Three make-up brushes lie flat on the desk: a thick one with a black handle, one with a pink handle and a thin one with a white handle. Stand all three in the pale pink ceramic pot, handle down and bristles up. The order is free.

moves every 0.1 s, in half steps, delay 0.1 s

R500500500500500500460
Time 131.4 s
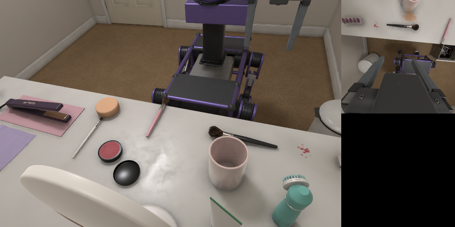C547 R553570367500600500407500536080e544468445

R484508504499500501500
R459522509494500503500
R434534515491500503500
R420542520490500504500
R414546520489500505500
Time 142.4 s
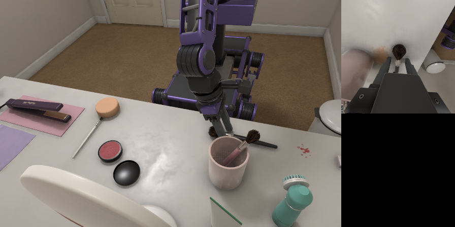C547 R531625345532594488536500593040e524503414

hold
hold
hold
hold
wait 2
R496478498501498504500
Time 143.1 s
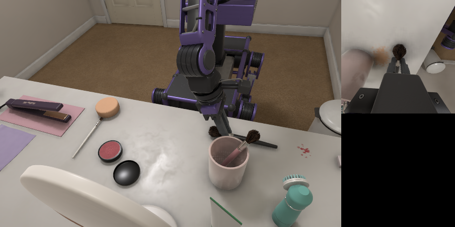C547 R531625345532594488536500593013e524503414

R493454496501494510500
R486434491501488518500
R479428489501484527500
R478424488502482531500
R476424486502480531500
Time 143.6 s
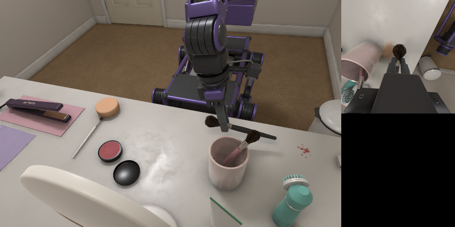C547 R527608343515599491524505597013e535494418

R474428486503480530500
R472430485503482530500
R474434484502482531500
R475434482502480531500
R477436478502480531500
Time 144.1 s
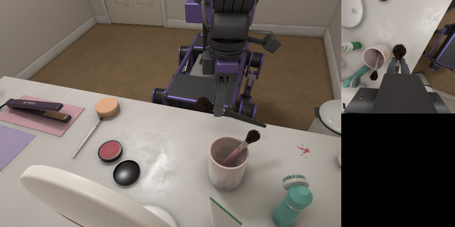C547 R521591339490599493506508600013e544490421

R478440477502482531500
R478444474502482531500
R480448470502482531500
R483454467502480531500
R484456463502480531500
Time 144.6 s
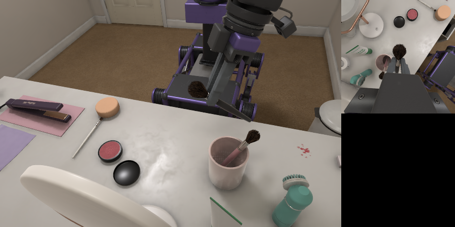C547 R514574331461592490484504599013e553491421

R486462458502482531500
R490470454500482530500
R492480453500480530500
R496488452500480530500
R501496458501484527500
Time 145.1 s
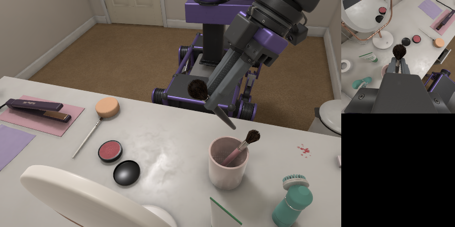C547 R512566319439577482467496594013e559500416

R505502468501488521500
R502504482500492511500
hold
R501500501500500500500
R501500501
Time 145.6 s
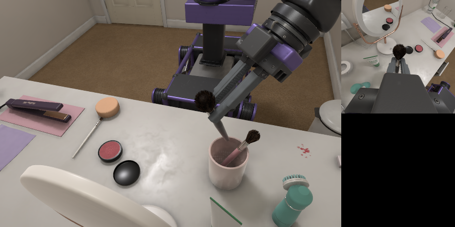C547 R512567314433571478462492592013e562504414

hold
R499502501
R501520501
R503540503
R506558503
R506566503
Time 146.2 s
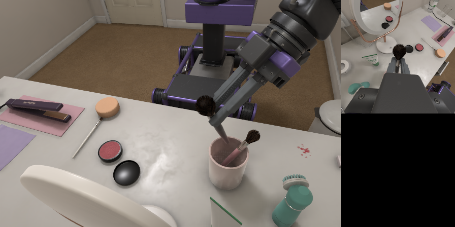C547 R513573315433571479462492592013e564507413

R507570504
R505570506
R505562506
R506554503
R504542502
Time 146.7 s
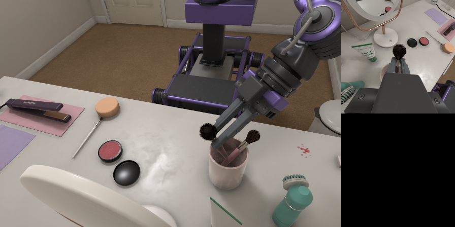C547 R515591316433571479462492592013e567514411

R501530501500500500515
R501514501
R501504501
R500500500
hold
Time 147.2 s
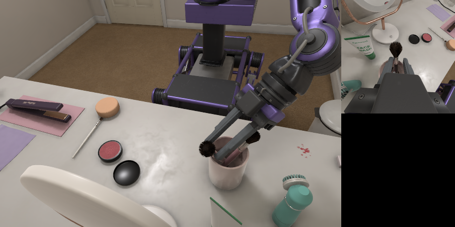C547 R515596316433571479462492592028e567516410

hold
hold
R501480521503496497500
R494462544504492496500
R470466564506486492500
R444488575510482488511
